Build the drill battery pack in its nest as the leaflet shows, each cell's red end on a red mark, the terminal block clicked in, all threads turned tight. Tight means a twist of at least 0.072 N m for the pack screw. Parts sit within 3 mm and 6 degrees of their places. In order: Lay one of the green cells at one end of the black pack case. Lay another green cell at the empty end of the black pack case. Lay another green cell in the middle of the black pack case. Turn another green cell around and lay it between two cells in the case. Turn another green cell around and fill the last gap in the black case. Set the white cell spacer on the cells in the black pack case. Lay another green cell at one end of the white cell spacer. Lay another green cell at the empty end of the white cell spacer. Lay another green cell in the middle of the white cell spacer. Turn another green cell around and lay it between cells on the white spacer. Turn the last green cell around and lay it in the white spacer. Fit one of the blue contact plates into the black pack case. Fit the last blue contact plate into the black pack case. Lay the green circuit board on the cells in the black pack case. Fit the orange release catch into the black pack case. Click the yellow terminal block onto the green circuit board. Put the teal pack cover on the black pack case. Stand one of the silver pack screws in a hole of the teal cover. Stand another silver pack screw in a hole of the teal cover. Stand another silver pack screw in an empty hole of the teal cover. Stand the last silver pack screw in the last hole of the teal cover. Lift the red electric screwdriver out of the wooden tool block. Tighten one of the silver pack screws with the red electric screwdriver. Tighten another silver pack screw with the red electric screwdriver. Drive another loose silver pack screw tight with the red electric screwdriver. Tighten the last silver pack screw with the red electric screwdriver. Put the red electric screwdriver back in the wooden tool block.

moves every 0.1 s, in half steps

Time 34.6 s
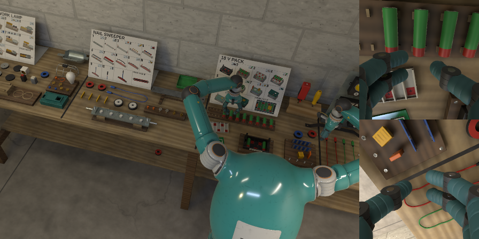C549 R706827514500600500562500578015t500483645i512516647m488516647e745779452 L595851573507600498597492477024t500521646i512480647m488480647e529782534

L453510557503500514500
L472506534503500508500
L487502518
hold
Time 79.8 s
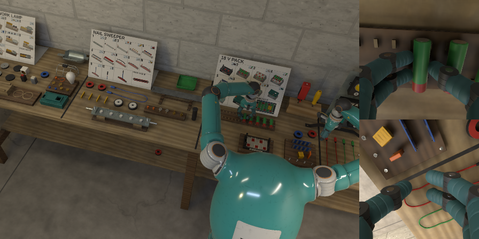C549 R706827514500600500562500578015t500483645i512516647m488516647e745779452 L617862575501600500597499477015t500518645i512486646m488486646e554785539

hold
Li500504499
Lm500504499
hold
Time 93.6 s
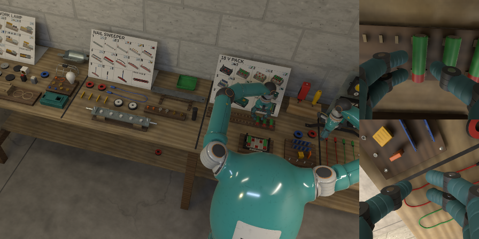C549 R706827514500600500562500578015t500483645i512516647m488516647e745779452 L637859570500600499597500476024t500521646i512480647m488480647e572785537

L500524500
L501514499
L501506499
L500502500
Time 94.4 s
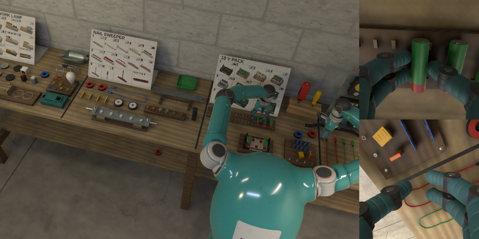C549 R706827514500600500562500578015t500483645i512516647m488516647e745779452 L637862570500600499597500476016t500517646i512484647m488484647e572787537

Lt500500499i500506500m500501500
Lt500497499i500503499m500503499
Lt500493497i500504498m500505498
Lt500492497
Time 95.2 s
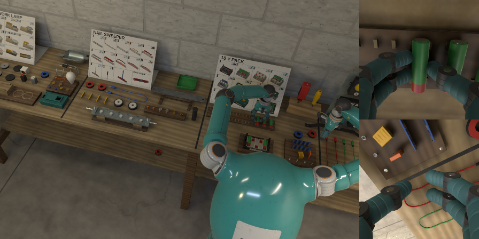C549 R706827514500600500562500578015t500483645i512516647m488516647e745779452 L637862570500600499597500476014t500516645i512485647m488485647e572787537

L500474497
L498460490
L495454479
L491462462
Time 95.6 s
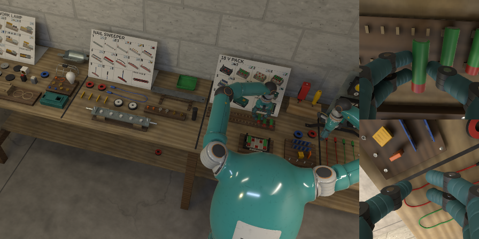C549 R706827514500600500562500578015t500483645i512516647m488516647e745779452 L636855568500600500597500476014t500516645i512485647m488485647e570782537

L488476442
L484492423e464466497
L481500406
L477504395
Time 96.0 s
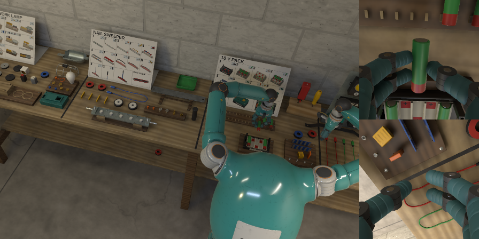C549 R706827514500600500562500578015t500483645i512516647m488516647e745779452 L632852549501600500597499476014t500516645i512485647m488485647e562775536

L476506391500498500500
L479506396
L482504410499500501500
L487502437e500482494
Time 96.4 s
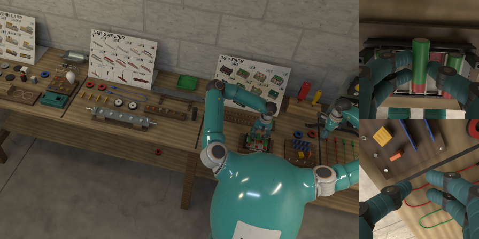C549 R706827514500600500562500578015t500483645i512516647m488516647e745779452 L628853528500600500597500477014t500516645i512485647m488485647e558771535

L493502463
L496502483
hold
hold
hold
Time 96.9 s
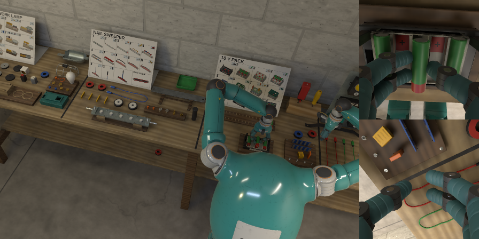C549 R706827514500600500562500578015t500483645i512516647m488516647e745779452 L628854525500600500597500477014t500516645i512485647m488485647e558769535

L500502500
L499506499
L497508500
L499506501t500495498i500504498m500504498
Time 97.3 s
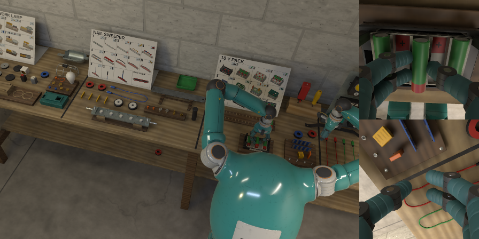C549 R706827514500600500562500578015t500483645i512516647m488516647e745779452 L627855525500600500597500477014t500516645i512485647m488486647e558770535

L500504500t500498500i500501500m500501500
Lt500501500i500499500m500499500
L500500500t500502500i500498500m500498500
Lt500503500i500497500m500497500
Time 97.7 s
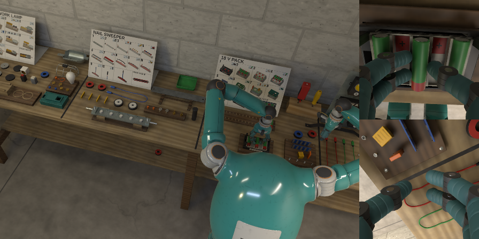C549 R706827514500600500562500578015t500483645i512516647m488516647e745779452 L627855525500600500597500477017t500518646i512484647m488484647e558770535

Lt500503500i500495500m500496500
Li500496500
hold
hold
hold
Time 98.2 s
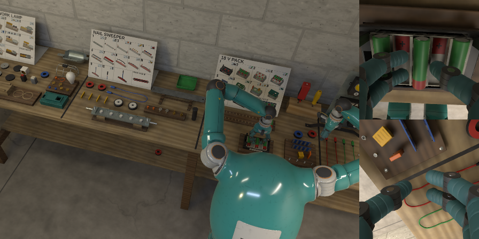C549 R706827514500600500562500578015t500483645i512516647m488516647e745779452 L627855525500600500597500477023t500521646i512480647m488480647e558770535

L503488503
L505478510
L513478531
L523484551
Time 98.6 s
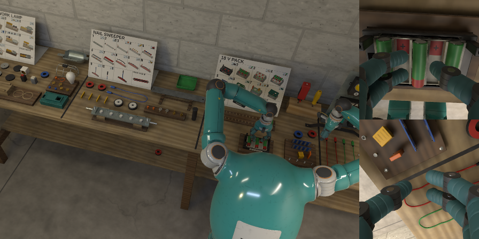C549 R706827514500600500562500578015t500483645i512516647m488516647e745779452 L629852528500600500597500477024t500521646i512480647m488480647e558769535

L537494578
L544502597
L548508607
L550508608
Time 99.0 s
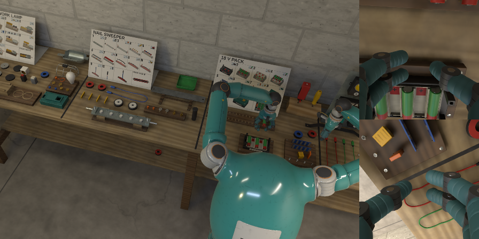C549 R706827514500600500562500578015t500483645i512516647m488516647e745779452 L637851548500600499597500477024t500521646i512480647m488480647e566775536

L545506599501500499500
L539504585
L528502561
L517502538
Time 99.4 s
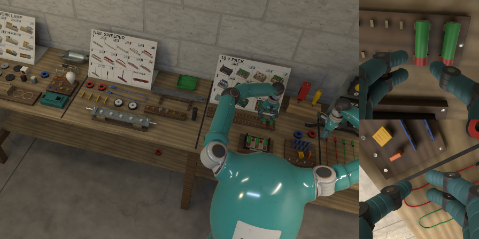C549 R706827514500600500562500578015t500483645i512516647m488516647e745779452 L645852566500600499597500477024t500521646i512480647m488480647e578783535

L509502517
hold
L500500500
hold
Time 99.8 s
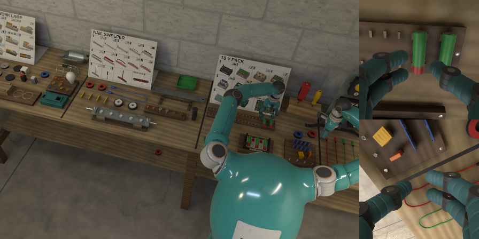C549 R706827514500600500562500578015t500483645i512516647m488516647e745779452 L646853568500600500597500477024t500521646i512480647m488480647e580784534

L500500500
L500508500
L500520500
L500532500
